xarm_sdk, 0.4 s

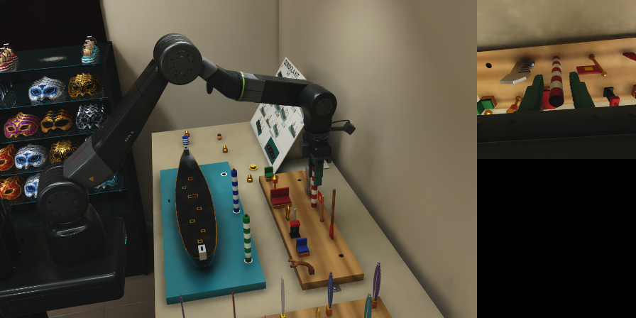R 720 23 121, 0 0 -100, -1 -100 0, 36. Base. Camera 353 -1007 805, 13 86 -50, 98 -18 -5
arm.set_servo_cartesian([719.6, 23.2, 121.2, 179.9, 0.0, -0.3])
arm.set_gripper_position(276)
base.move(0.0, 0.0, 0.0)

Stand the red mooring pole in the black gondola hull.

arm.set_servo_cartesian([719.8, 23.2, 121.4, 179.9, 0.1, -0.3])
arm.set_gripper_position(35)
